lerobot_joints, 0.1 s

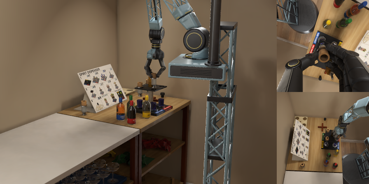R joints 6 31 -40 140 -121 -25 77, 381 -267 271, 4 1 -100, 99 9 4, 28, tips 0 -24 175, 30 17 177, 0 27 179, -30 18 176. Torso joints 708. Base. Camera -310 2367 827, 28 -93 -24, -96 -29 1
{"j1.pos": 5.9, "j2.pos": 31.2, "j3.pos": -39.6, "j4.pos": 140.0, "j5.pos": -120.9, "j6.pos": -25.2, "j7.pos": 77.3, "grip.pos": 19, "thumb_x.pos": 0.0, "thumb_y.pos": -24.4, "thumb_z.pos": 175.0, "index_x.pos": 30.3, "index_y.pos": 16.8, "index_z.pos": 176.6, "middle_x.pos": 0.0, "middle_y.pos": 27.1, "middle_z.pos": 178.8, "ring_x.pos": -30.3, "ring_y.pos": 17.6, "ring_z.pos": 176.2, "t1.pos": 708.0, "forward.pos": 0.0, "left.pos": 0.0, "turn_left.pos": 0.0}

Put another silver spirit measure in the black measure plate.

{"j1.pos": 12.7, "j2.pos": 32.7, "j3.pos": -33.1, "j4.pos": 140.2, "j5.pos": -112.3, "j6.pos": -22.8, "j7.pos": 67.9, "grip.pos": 9, "thumb_x.pos": 0.0, "thumb_y.pos": -18.2, "thumb_z.pos": 173.2, "index_x.pos": 30.3, "index_y.pos": 17.3, "index_z.pos": 176.5, "middle_x.pos": 0.0, "middle_y.pos": 16.1, "middle_z.pos": 175.7, "ring_x.pos": -30.3, "ring_y.pos": 18.0, "ring_z.pos": 176.6, "t1.pos": 708.0, "forward.pos": 0.0, "left.pos": 0.0, "turn_left.pos": 0.0}
